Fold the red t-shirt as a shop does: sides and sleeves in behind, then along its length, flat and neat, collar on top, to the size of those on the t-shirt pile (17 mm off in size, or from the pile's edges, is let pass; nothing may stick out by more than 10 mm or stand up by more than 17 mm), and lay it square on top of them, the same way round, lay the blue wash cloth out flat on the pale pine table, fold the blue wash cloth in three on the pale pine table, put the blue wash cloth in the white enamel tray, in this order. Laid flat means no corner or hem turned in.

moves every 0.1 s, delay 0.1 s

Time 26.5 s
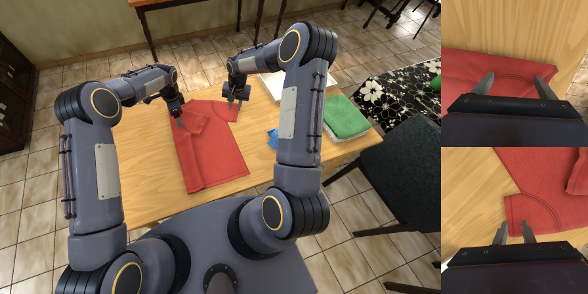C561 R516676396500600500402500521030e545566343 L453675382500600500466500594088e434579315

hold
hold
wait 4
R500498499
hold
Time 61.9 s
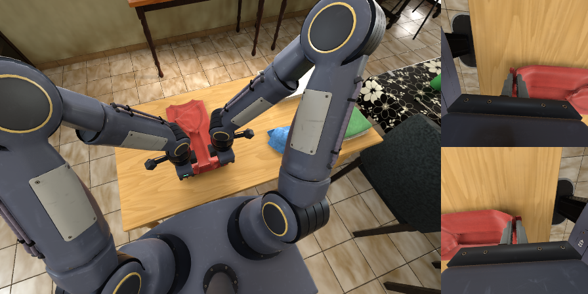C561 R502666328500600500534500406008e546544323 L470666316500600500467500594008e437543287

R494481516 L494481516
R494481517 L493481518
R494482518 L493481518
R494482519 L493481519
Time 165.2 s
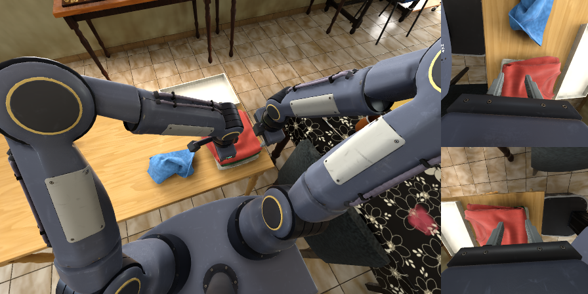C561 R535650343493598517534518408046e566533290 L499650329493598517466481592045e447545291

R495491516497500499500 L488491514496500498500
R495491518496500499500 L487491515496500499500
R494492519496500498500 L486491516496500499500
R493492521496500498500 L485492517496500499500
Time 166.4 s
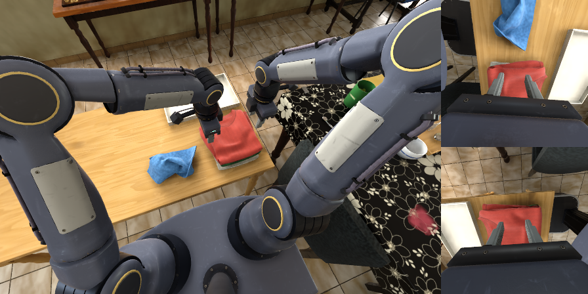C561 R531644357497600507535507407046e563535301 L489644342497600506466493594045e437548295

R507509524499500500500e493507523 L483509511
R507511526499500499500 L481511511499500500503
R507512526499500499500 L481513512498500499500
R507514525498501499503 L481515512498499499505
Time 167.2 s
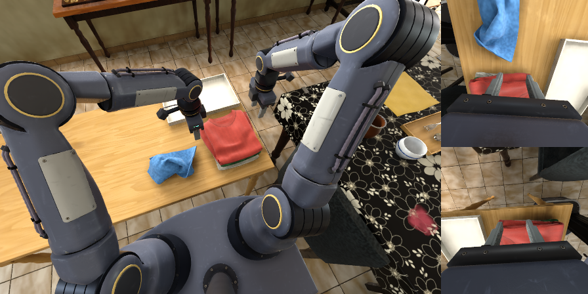C561 R536655376499600501535501406050e559544320 L476654351499600502466498594050e430556300

R501517503 L496518500e498512509
R499517500500500500500 L499517499500500500500
R499518498 L501518499
R499518498 L501518500
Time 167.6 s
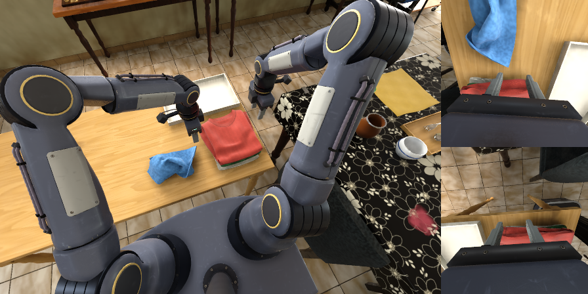C561 R537662379500600500535500406050e557549326 L475662352500600500466500594050e429561304

R499515499 L501516500
R498514499 L501514499
R498513498 L501513499
R498510498 L502510499
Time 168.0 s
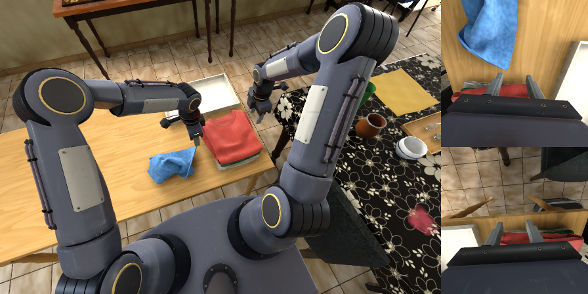C561 R537670379500600500535500406050e556553331 L475670352500600500465500594050e431565308

R497504498 L503505501
R496500498 L504501501
R495499497 L504499501
R495499497 L504499500
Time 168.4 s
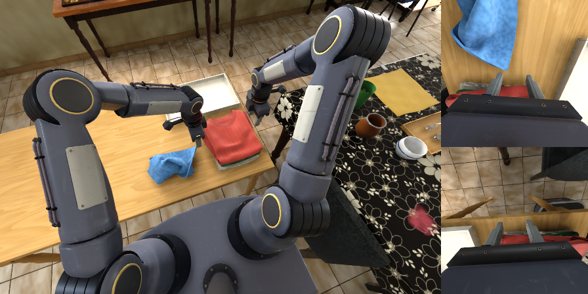C561 R536672378500600500535500406050e556553331 L477672353500600500465500594050e432566309

R495499497 L504499500
R495499497 L504499500
R495499497 L504498501
R495498497 L504498501
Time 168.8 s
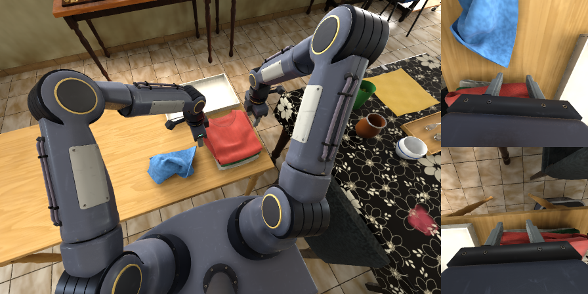C561 R534672378500600500535500406050e555553331 L478672353500600500465500594050e433567309

R495497497 L504498501
R495497497 L504498500
R495497498 L504498500
R495497498 L504497500
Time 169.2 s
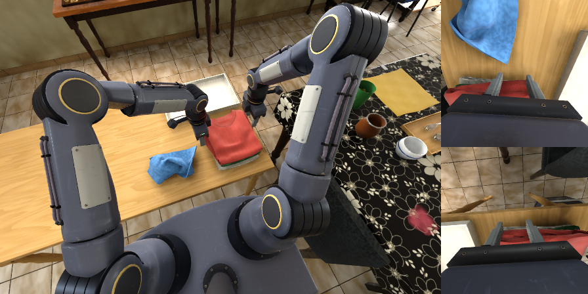C561 R532672377500600500535500406050e554552331 L480671354500600500465500594050e435567309

R495497498 L504497501
R496497497 L504497501
R496496497 L504497500
R496496497 L504497500
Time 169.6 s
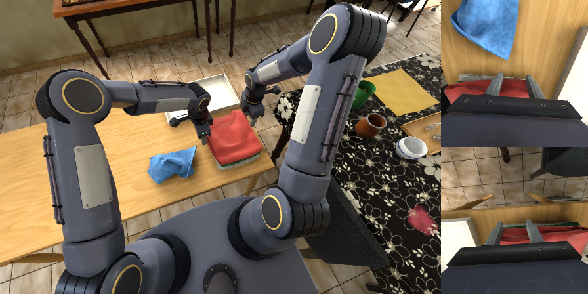C561 R530671376500600500535500406050e553552331 L482671355500600500465500594050e436567310

R495497498 L504497500
R496497498 L503497500
hold
hold
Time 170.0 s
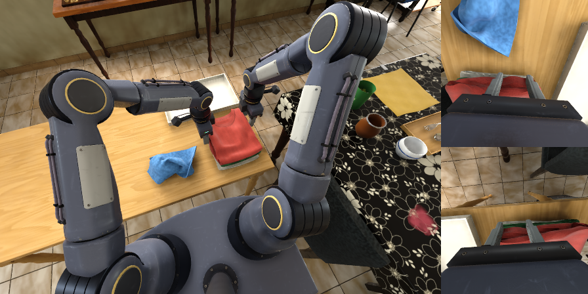C561 R529670376500600500535500406050e552551330 L484670355500600500465500594050e437567310

hold
R502499500 L497499498
R505499501 L494499497
R508499502 L491499496
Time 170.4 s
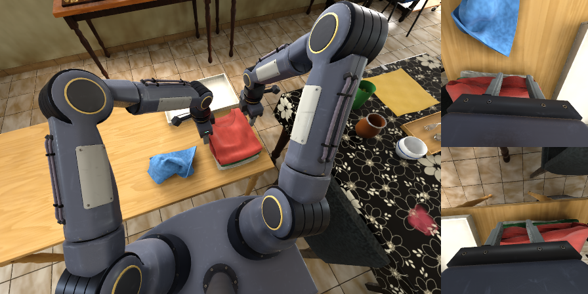C561 R529670376500600500535500406050e552551330 L483669355500600500465500594050e437567310

R508499502 L491500496
R508499502 L491500496
R507499502 L491499496
R507498502 L491498496
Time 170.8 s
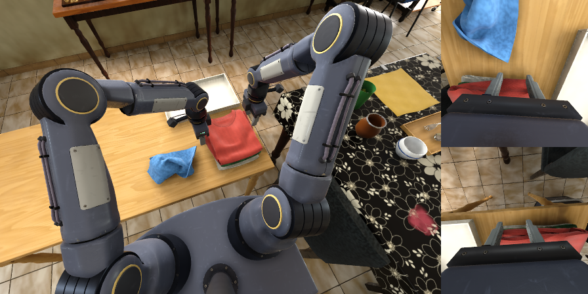C561 R533670377500600500535500406050e554552330 L480670354500600500465500594050e434566309

R506496501 L493496497
R505491500 L494491497
R504485500 L495485497
R503481500 L496481497
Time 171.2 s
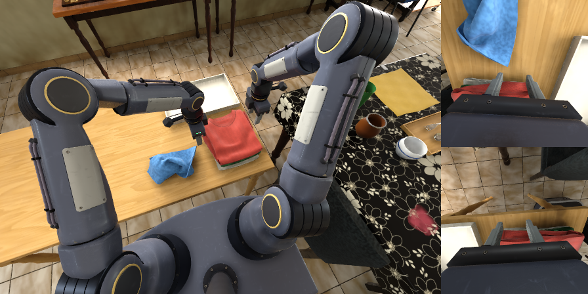C561 R535667378500600500535500406050e556551329 L477667353500600500465500594050e432564307

R502479500500500500506 L498480498500500500508
R500480498 L500480498
R498481496500500500512 L502482498500500500513
R497483493 L504483498
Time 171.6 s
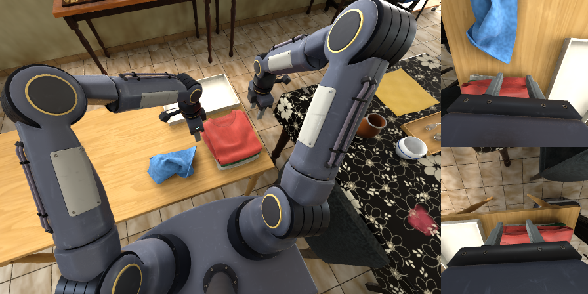C561 R536660378500600500535500406055e558548325 L477659352500600500465500594051e431560304

R496484491500500500506 L506484498500500500510
R496485489 L508484498
R495486487500500500504 L509485497500500500504
R494486487 L510487497
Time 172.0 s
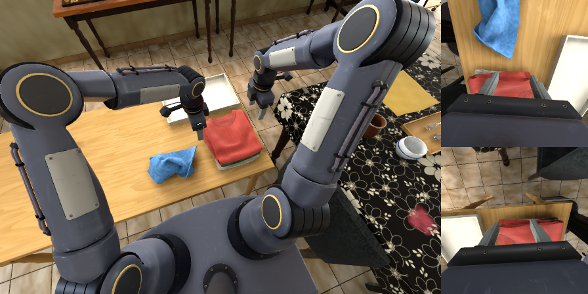C561 R535653375500600500535500406072e558544320 L480653352500600500465500594072e432557302

R493487487500500500503 L510488498500500500503
R494489488 L510490498
R495491489 L509491498
R496495493 L505495498
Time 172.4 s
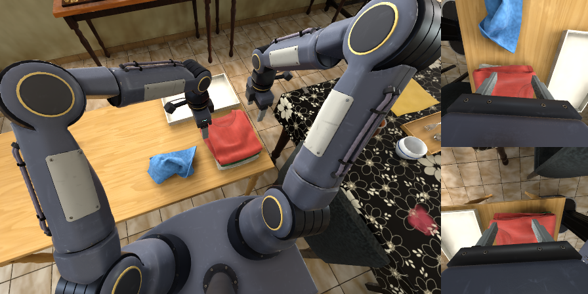C561 R532649370500600500535500406075e559541315 L484648352500600500465500594075e434556301

R498498497
hold
hold
R492499499500500500497 L497500498501500499500
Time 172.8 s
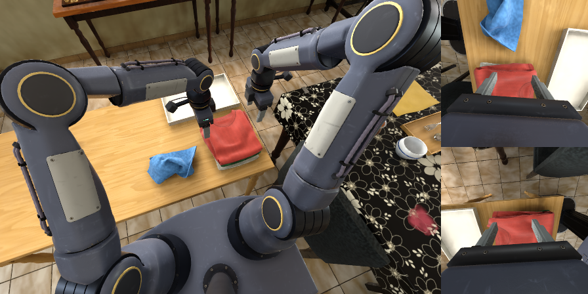C561 R532648369500600500535500406075e559540314 L485648351500600500465500594075e435555301

R483499500500500500493 L495501498501500498497
R476499501 L492502498501500497500
R475500501500500499488 L492503498501500497500
R473501501 L491504497501500496500
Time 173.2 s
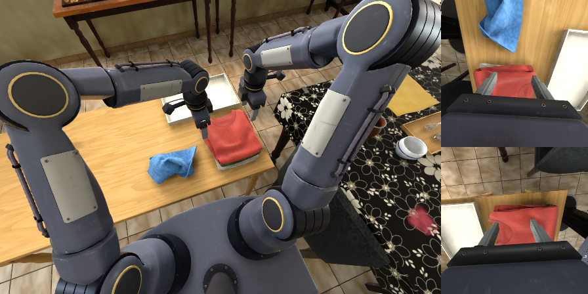C561 R525648369500600500535500406063e556540315 L483649351503600501465500594075e432555300

R473502501499500500494 L491504497502500496496
R472503502 L489504497502500496500
R471503502499500500494 L489504497502500496497
R470504501 L488504497501500496500
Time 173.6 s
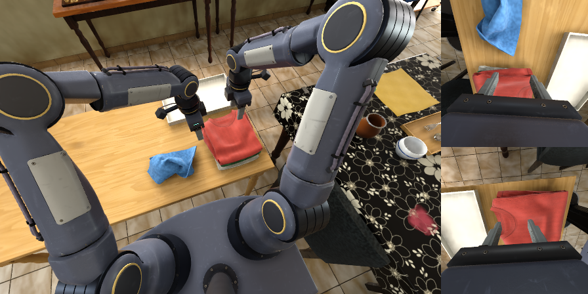C561 R514649370500600499535499406052e551542320 L479650350508600503466500594066e427555298

R470505501500500500494 L488505496501500496500
R472506501500500500500 L488505497502500495500
R475506500500500500494 L488505497502500495495
R476506500500500500500 L488505497502500495500
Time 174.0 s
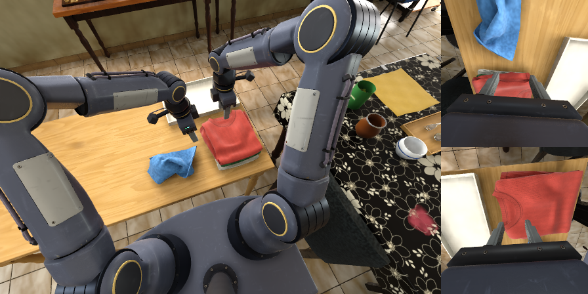C561 R502652371501600498535498406040e544545325 L474653349515599506465500594061e421555296

R478507500499500500495 L489504497502500495500
R480507500 L489504496502500495500e482505495
R482508499 L488505497502500496496e482506495
R485508499 L489505497501500496500
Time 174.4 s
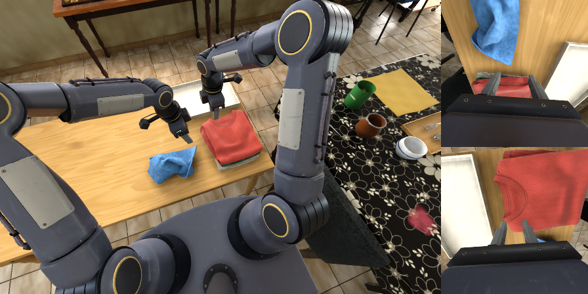C561 R493655372501600497535496406034e538548328 L469655348521597508465500594057e414556294

R487510499 L490504497501500496500
R488511499 L490504497501500496500
R489512499 L490504497502500496496
R491511499 L491503498502500496500
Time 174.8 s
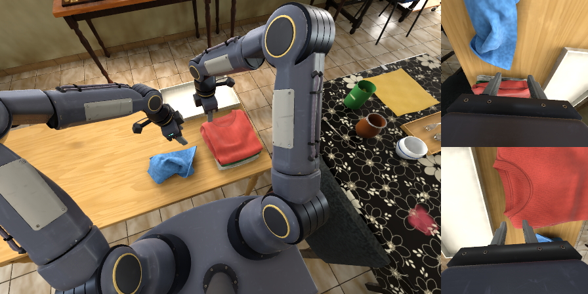C561 R488659371501600497535497406034e533551331 L465657348527596510465500594053e408557292

R493510499 L492503497501500497500
R495509498 L493503497501500497500
R497508499 L495502498
R498507499 L497501499
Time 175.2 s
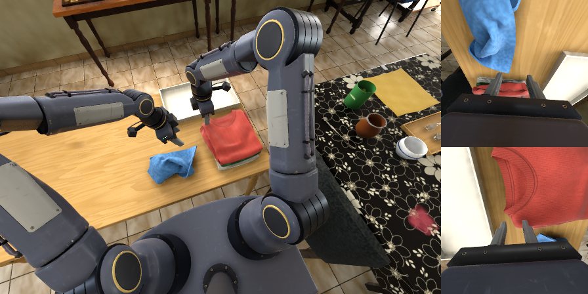C561 R485664371501600497535497406034e530554333 L462658347531594512465500594053e403559289

R499506499
R501505499
R501505499
R501506499
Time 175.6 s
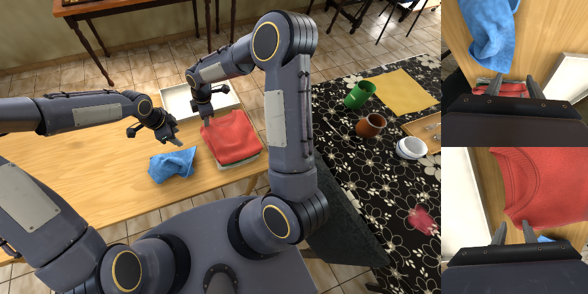C561 R485666371501600497535497406034e529555334 L461659347532594512465500594053e403559289

R500506499
R500506499 L500499499500500499500
R500505499
hold
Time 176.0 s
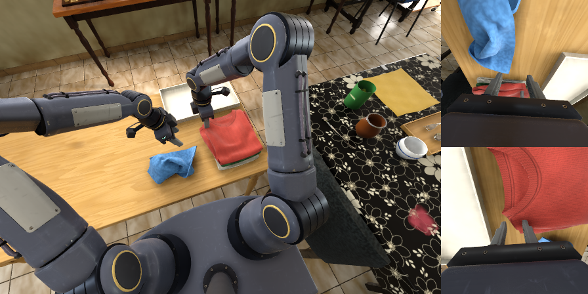C561 R484669371501600497535497406034e528557335 L461658347532594512465500594053e402559289

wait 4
L501500499
hold
hold
hold
R501501498500500500496 L501499500
R501501497500500500491
R501501497
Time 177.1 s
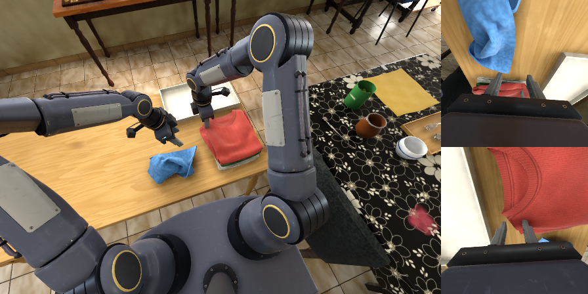C561 R485669371501600496535496406034e528557336 L462659347532594512465500594053e402560289

R501501496501500500490
R501501497 L500500499
R501501497500500500494
R501501497
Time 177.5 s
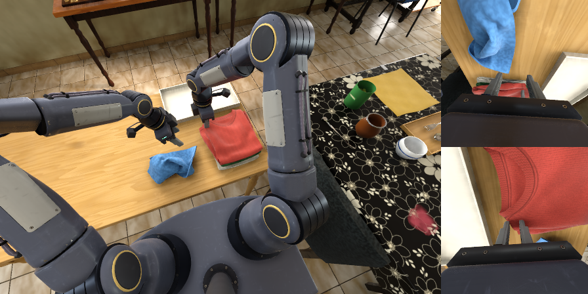C561 R485669370501600496535496406016e528556335 L462659347532594512465500594053e402560289

R501501497500500500496
R501501496
R501501497501500500497
R501501496
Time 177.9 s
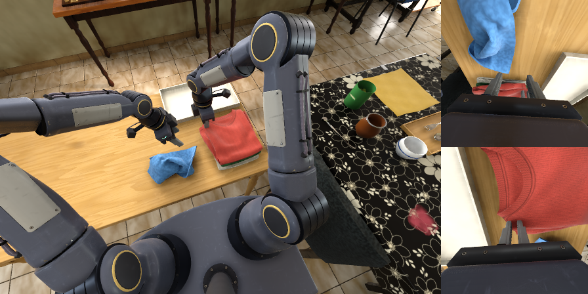C561 R485669369501600496535496406008e528556335 L462659347532594512465500594053e402560289

R501501496500500500497
R501501497500500500500
R501501499500500500508
hold
hold
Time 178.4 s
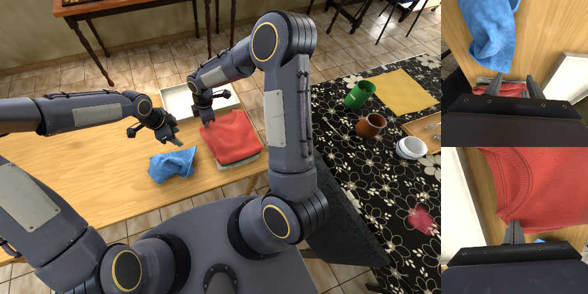C561 R486669368501600496535496406001e528556334 L462659347532594512465500594053e402560289

hold
R501501499500500500495
R501501498
hold
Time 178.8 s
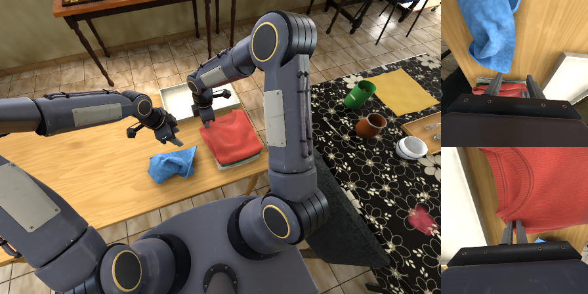C561 R486669368501600496534496406007e528556334 L462659347532594512465500594053e402560289

hold
hold
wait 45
R500497499501500500512
R500494499500500500521
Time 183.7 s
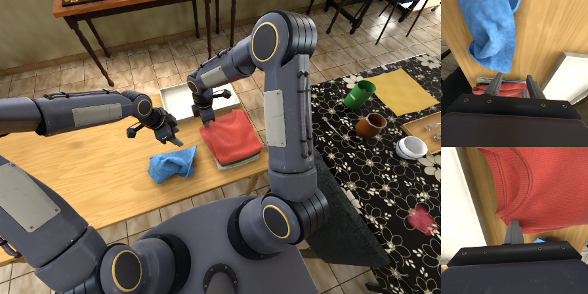C561 R486669368501600496534496406000e528555334 L462659347532594512465500594053e402560289

R500493501499500500500
R500494503497500499530
R500496503496500498500
R500497503495500498514
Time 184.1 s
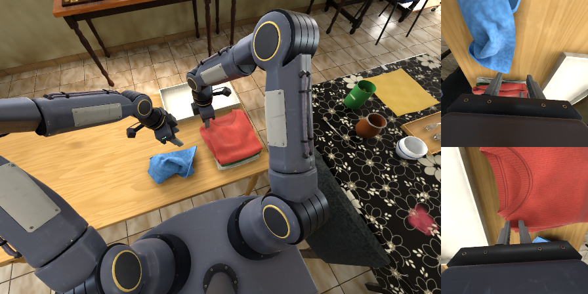C561 R486667369502600495534494406025e529555334 L462659347532594512465500594053e402560289

R500498502495500498500
R500499501496500499505
R500499500497500499500
R501500499497500499500
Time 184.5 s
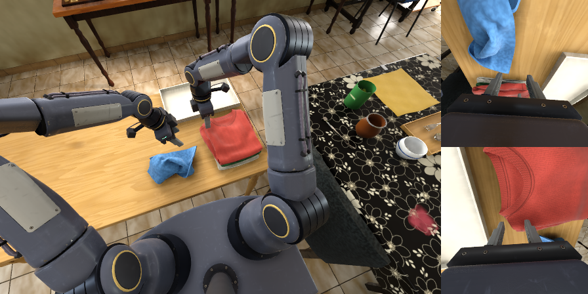C561 R485666370504599488534487407044e528558336 L462659347532594512465500594053e402560289

R500502499
R500504500
R500504499
R501504499
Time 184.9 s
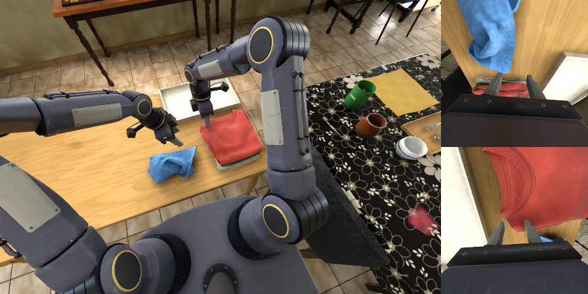C561 R485667370505599485534484407044e528560338 L462659347532594512465500594053e402560289

R501504499
R500504499
R500504499
R500503499
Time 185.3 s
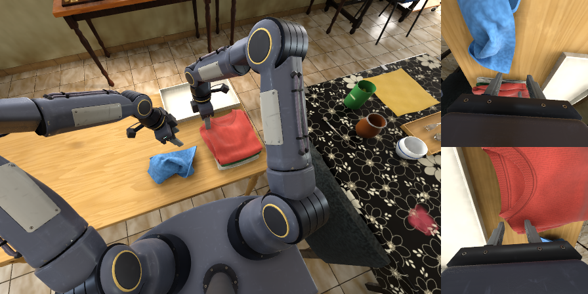C561 R485669370505599485534484407044e527561338 L462659347532594512465500594053e402560289

R501502499
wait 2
R501501498500500500496
R501501497500500500491
R501500496
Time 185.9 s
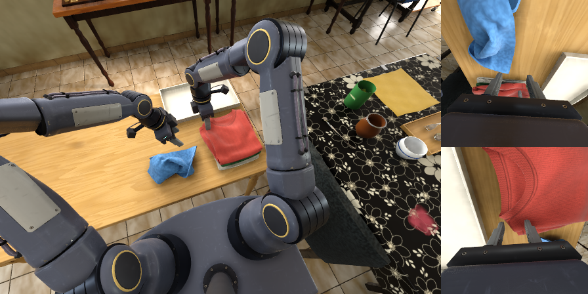C561 R485670370505599485534484407044e527561339 L462659347532594512465500594053e402560289

R502500496501500500487
R502500496
R501500497500499500493
R501501497
